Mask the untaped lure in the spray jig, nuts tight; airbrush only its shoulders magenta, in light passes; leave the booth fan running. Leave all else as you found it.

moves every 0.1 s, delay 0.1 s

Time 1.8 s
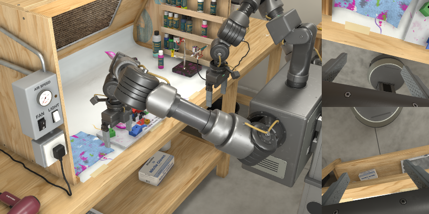C531 R556713610500600500443500418110e596614651 L462720556500600500557500583110e484636500

hold
R500498500 L500498500
R500492500e500492500 L500492500e500492500
R500484500e500484500 L500484500e500484500
R500477500e500477500 L501476500e500477500
R501473500e502476500 L501473500e501475500
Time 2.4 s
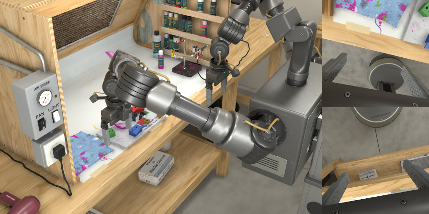C531 R556710610500600500443500418110e596611651 L462717556500600500557500582110e485633500

R500472500e503475500 L500472500e501475500
R500475500e501476500 L500475500e500477500
R500478500e500477500 L500477500e500477500
R500478500e499478500 L500478500e500477500
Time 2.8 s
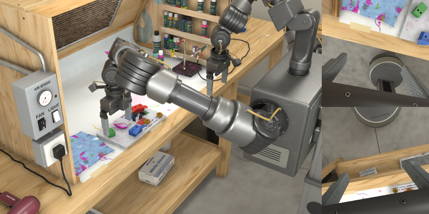C531 R556699610500600500443500418110e597601651 L463706556500600500557500582110e485623500

R500477500e500477500 L500478500e500477500
R501478500e500477500 L501478500e500478500
R501478500e500478500 L500478500e500478500
R501479500e499479500 L500479500e500479500
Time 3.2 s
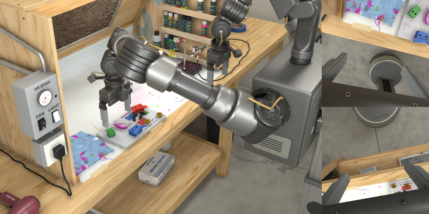C531 R556690610500600500443500418110e597592651 L462697556500600500557500582110e485614500

R500482500e497480501 L500482500e499480500
R500489500e496486500 L500489500e498486500
hold
L500500500
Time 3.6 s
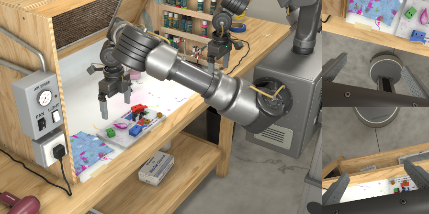C531 R556683610500600500443500418110e596584651 L463690556500600500557500582110e485606500

hold
hold
hold
L504490491505503503500
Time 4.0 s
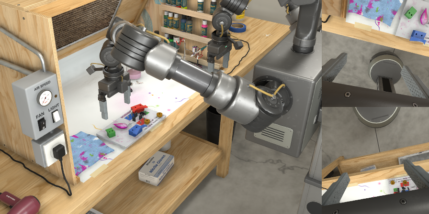C531 R556683610500600500443500418110e596584651 L462690556500600500557500582110e484606500

L508480482511506506500
L513469471516509510500
L516464465518511512500
L516460464519511514500
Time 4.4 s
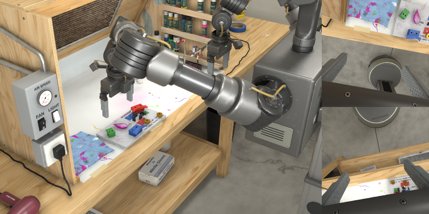C531 R556683611500600500443500418110e596584651 L465684550493599512563495578110e486604482

L516459465519511515500e528516412
L516460466519511515500e531526418
L517460465518511516500e533536424
L517459464518510517500
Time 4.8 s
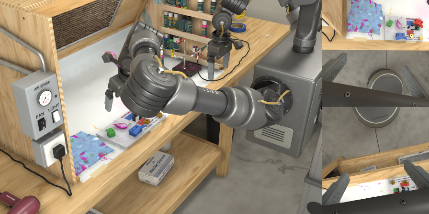C531 R556683610500600500443500418110e596584651 L471668536478589540575489565110e496610447

L516459464517510517500
L515461466515509517500
L513464470513507516500
L510473478510505512500
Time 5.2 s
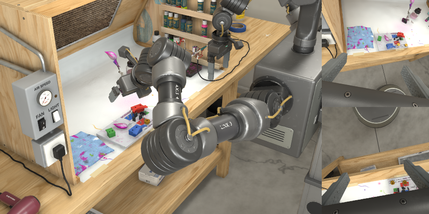C531 R556683610500600500443500418110e596584651 L478652521466569564586495551110e508632423

L507482485507503507500
L503491493503501503500
L501497498
hold
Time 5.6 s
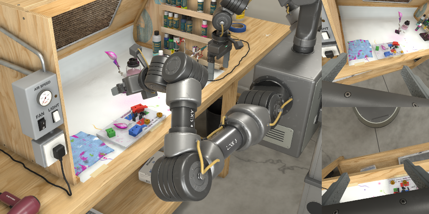C531 R556683610500600500443500418110e596584651 L481644514461557573588500547110e512644418

hold
B504500501
B515500504
B530500509
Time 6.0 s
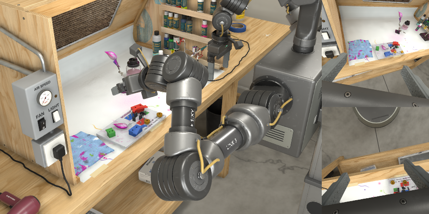C531 R556683610500600500443500417110e594584652 L480643514461557572588500547110e510643419

B545501514
B556501517
B560501518
L499500500 B559501517
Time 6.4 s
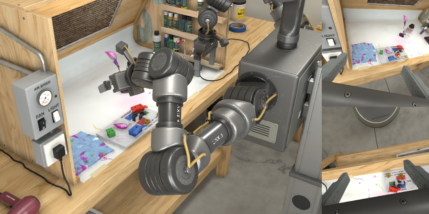C531 R540683617500600500446500416110e578584659 L468643518459557571586500550110e502643423

B552501516
B541501512
B527500507
hold
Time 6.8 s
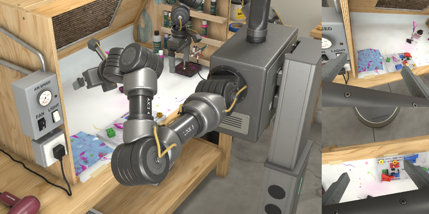C531 R518683626500600500450500413110e554584669 L450644524456558569584500554110e489643430

hold
hold
hold
hold
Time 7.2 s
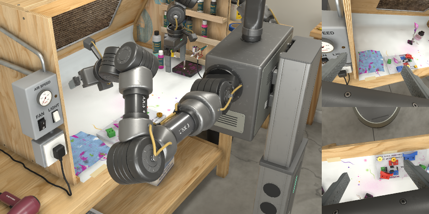C531 R516683626500600500450500413110e552584671 L449643524456557569584500554110e487643431

hold
hold
hold
R495505500500514500491 L499513493
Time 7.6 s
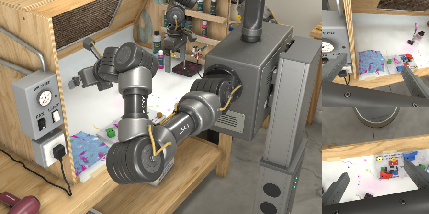C531 R515683627500600500451500413110e552584671 L448644524456558569584500554110e487643431

R485512502500528500477 L494529487
R476519503500543500500 L487546481e520545489
R471521503500550500471 L485551477e531542486
R471522503500555500500 L487549474e537534485
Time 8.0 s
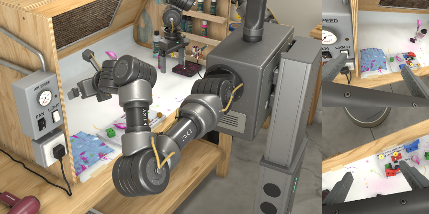C531 R511687627500600500425500434088e547588670 L446653520456557569584500554110e490654429

R473522503500555501485 L490538476500499501487
R473522504501556501500 L491523481
R471523505500556500486e478524496 L492512485500500500463
R469523504500556500500 L492503487e508498497
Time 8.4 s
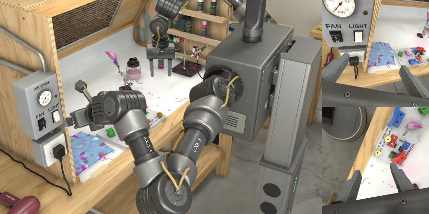C531 R500696628500600500400500504058e537597670 L441669511455557569584500555097e503665424

R470523503500555501485 L492499487500500499464e506495497
R472522503501555501500 L493494487500499500500e505492497
R472522504500556501485 L494491486500499500465e502491498
R471522504500556501500 L493489486e502491498
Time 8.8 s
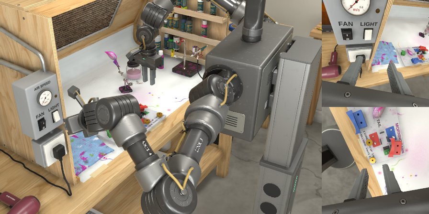C531 R487705630500600500432500573030e529608668 L438669505455557569584500555047e506665423

R471523504500556501491 L492489486500500500467e502491498
R473522503500552500500 L491489486e502490498
R476519502500546500495 L493490487e502490498
R483513502501534501500 L496493492
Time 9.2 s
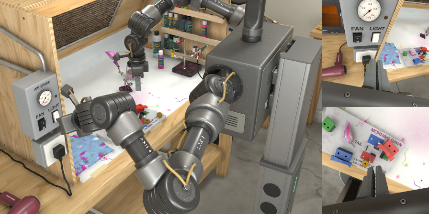C531 R476714632500600500501500600004e522620665 L435665500455557569584500555000e507661422

R489509501501523501500
R495504501500511501500
R498501500500504500500
hold
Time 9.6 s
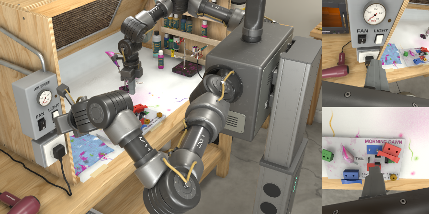C531 R471719632500600500537500593000e519626663 L434663498455557569584500555000e507659422

R500500500
hold
L495503503
L486508508
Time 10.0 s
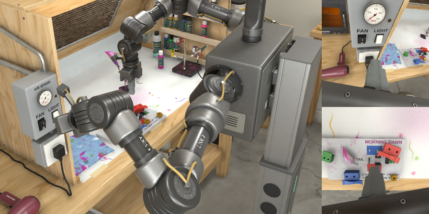C531 R470719632500600500537500593000e519626663 L434663498455557569584500555000e507659422

L477514514499501500500
L472518517
L473517516
L477513514
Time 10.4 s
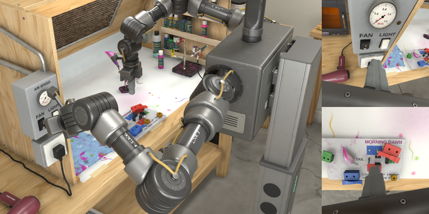C531 R470719632500600500537500593000e519626663 L424669503456558569584500554000e502656424

L484507511
L488504508
L491502506
L491500506
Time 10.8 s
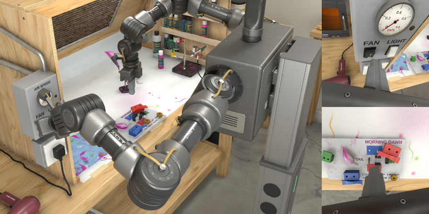C531 R470719632500600500537500593000e519626663 L418672507456558569584500554000e497653426

L491499506
L493500506
L495500504
L497500503500501500500
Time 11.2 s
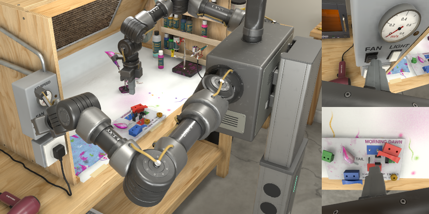C531 R471718632500600500537500593000e519626663 L416672509456558569584500554000e494652427

L502500499
R499501502 L510500494
L519496488
R501499500 L526490482e521512492
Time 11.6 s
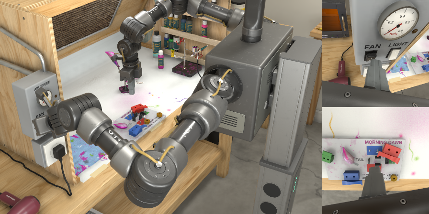C531 R470719633500600500537500593000e519626663 L417672508457558569585500553000e495652426

L529484479e520514493
L528481480
L524482484500500500500
L518485489
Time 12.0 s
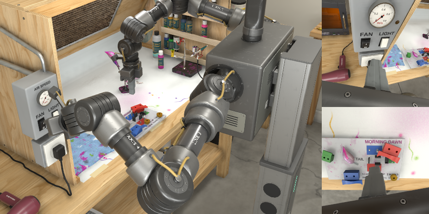C531 R470718632500600500537500593000e519626663 L428666500456557569584500553000e503657423

L512490493
L506495496
hold
hold
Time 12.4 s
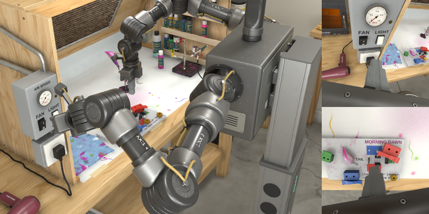C531 R470718633500600500537500593000e519626663 L433663497456557569584500554000e506658422

R500500500
L499501502
L491507507
L482514513
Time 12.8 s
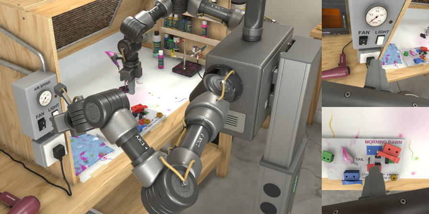C531 R470718633500600500537500593000e519626663 L432663497456557569584500553000e505658422

L474519518
L472521520
L476516517
L482510513
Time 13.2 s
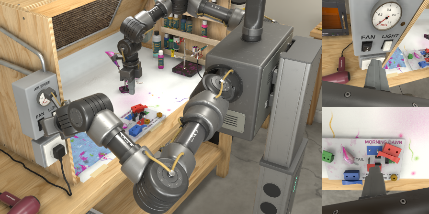C531 R470719633500600500537500593000e519626663 L422671504457558569585500553000e501655424

L487504509
L490502508
L491501507
L490500507
